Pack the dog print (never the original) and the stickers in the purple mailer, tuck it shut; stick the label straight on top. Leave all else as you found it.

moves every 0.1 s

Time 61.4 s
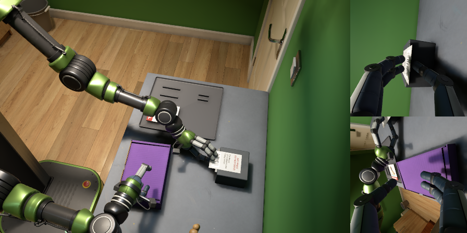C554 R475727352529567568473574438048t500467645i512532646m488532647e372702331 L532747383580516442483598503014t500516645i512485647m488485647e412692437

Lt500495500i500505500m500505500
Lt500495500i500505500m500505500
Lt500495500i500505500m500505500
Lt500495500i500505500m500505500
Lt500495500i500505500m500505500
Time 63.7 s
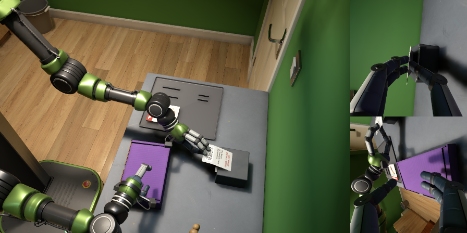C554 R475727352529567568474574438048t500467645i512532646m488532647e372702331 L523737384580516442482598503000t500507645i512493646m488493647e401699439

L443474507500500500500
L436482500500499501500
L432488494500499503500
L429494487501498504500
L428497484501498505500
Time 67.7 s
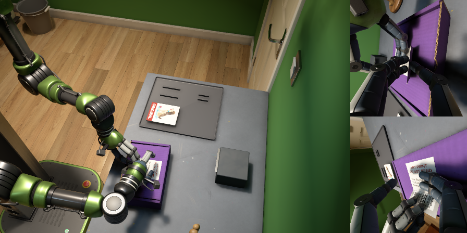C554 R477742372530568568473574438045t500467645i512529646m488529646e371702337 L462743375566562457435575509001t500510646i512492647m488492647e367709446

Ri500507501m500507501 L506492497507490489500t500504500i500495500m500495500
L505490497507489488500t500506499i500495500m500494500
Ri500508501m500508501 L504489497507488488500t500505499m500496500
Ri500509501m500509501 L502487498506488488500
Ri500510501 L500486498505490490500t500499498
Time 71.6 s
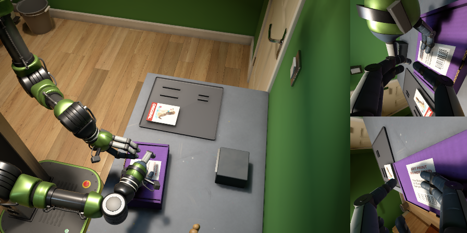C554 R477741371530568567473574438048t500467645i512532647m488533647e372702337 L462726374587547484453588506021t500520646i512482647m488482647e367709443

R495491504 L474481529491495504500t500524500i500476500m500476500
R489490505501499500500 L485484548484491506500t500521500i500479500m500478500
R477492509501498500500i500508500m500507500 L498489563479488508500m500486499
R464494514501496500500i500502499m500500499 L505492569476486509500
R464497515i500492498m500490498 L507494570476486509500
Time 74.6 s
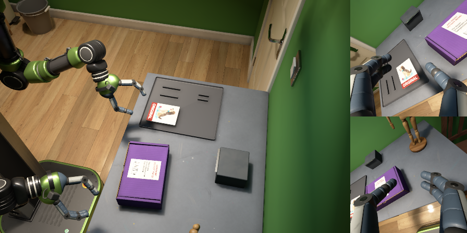C554 R434718328579559484457535417048t500467645i512532647m488532647e306704357 L462718425580557482445558440069t500544646i512458647m488457646e347709452

R495498493
L500500500
hold
hold
hold
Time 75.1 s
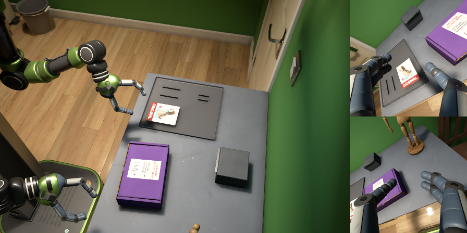C554 R434718326580558482457534417048t500467645i512532647m488532647e304703358 L462719425580557482445558440069t500544646i512458647m488457646e347709452

hold
hold
hold
hold
hold
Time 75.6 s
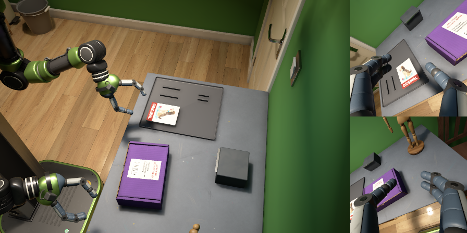C554 R434718327580558482457534417048t500467645i512532647m488532647e304703358 L462719425580557482445558440069t500544646i512458647m488457646e347709452

done
